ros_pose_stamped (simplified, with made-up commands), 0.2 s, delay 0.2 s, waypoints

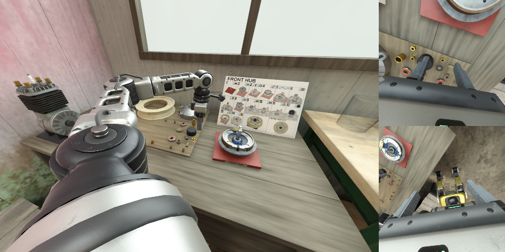R 341 25 488, 0 0 -100, 0 -100 0, 110. L 389 489 112, 0 0 -100, -66 -75 -1, 58. Base. Head 60 35. Camera 85 76 450, 42 71 -57, 86 -51 0
right_pose: {position: {x: 0.3406, y: 0.0250, z: 0.4880}, orientation: {x: -1.000, y: 0.000, z: 0.000, w: 0.001}}
right_gripper: {position: 0.1100}
left_pose: {position: {x: 0.3887, y: 0.4895, z: 0.1121}, orientation: {x: -0.935, y: 0.356, z: -0.001, w: 0.003}}
left_gripper: {position: 0.0580}
base: {forward: 0.0000, left: 0.0000, turn_left: 0.000}
head: {pan: 1.040, tilt: 0.602}

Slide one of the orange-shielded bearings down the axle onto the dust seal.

right_pose: {position: {x: 0.3405, y: 0.0250, z: 0.4880}, orientation: {x: -1.000, y: 0.000, z: 0.000, w: 0.000}}
left_pose: {position: {x: 0.3097, y: 0.5359, z: 0.0795}, orientation: {x: -0.938, y: 0.348, z: 0.001, w: 0.003}}
head: {pan: 1.038, tilt: 0.601}
